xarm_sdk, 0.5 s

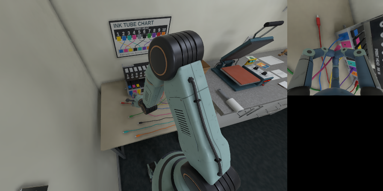R 511 142 928, 75 21 -63, 53 -76 38, 1, tips 0 -9 133, 5 3 131, -8 6 133. Base. Head -14 52. Camera 43 191 1556, 60 -15 -78, -25 -97 0
arm.set_servo_cartesian([510.8, 141.6, 928.0, 148.7, -42.8, 57.3])
arm.set_gripper_position(5)
arm.move_thumb(0.0, -9.3, 132.6)
arm.move_index(4.8, 3.0, 130.5)
arm.move_middle(-8.2, 6.3, 132.8)
base.move(0.0, 0.0, 0.0)
head.move(-14.4, 51.5)

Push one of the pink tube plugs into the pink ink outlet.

arm.set_servo_cartesian([548.8, 125.6, 898.7, 145.8, -44.7, 43.1])
arm.set_gripper_position(0)
arm.move_thumb(0.0, 1.7, 124.4)
arm.move_index(-6.1, -3.9, 121.3)
arm.move_middle(5.7, -3.5, 120.6)
